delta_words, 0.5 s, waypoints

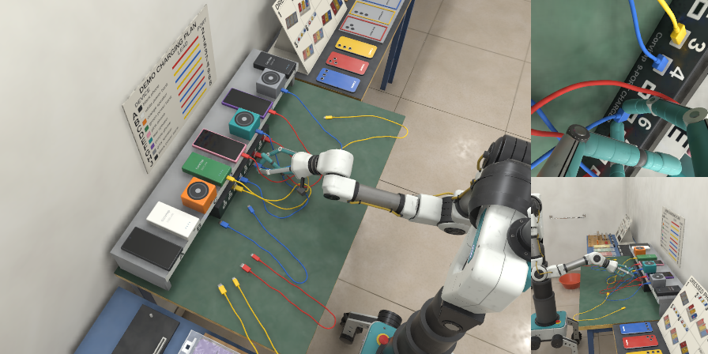R -29 1349 934, -77 54 35, -48 -84 23, 39, tips 0 53 154, 12 3 200, -12 4 200. Base. Camera 1385, -1 83 55, 100 1 0

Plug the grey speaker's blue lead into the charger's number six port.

R left 11 away 7 tipaway 0 close 15t500500500i485498495m515497495 B500500500
